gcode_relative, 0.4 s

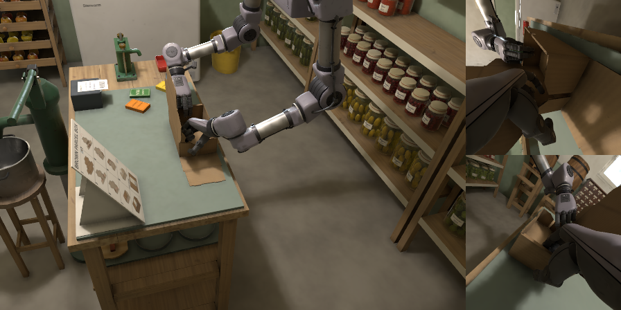R 338 -111 857, -2 17 -99, -1 99 17, 33, tips 15 23 124, 23 71 126, 5 71 126, -11 39 69, -27 38 59. L 385 101 861, 70 2 -72, -1 100 1, 33, tips 15 -13 112, 24 -79 113, 5 -43 74, -11 -40 66, -27 -38 59. Base. Camera 588 1114 1726, -26 -71 -66, -95 30 6

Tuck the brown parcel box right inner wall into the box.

T1 G91 G1 X-0.5 Y-0.6 Z3.7 A0.0 B0.0 C0.0 S33.3
T1 M100 (ring) 0.1 1.0 -0.8
T2 G91 G1 X-34.9 Y15.9 Z44.9 A-1.8 B5.6 C0.0 S33.0
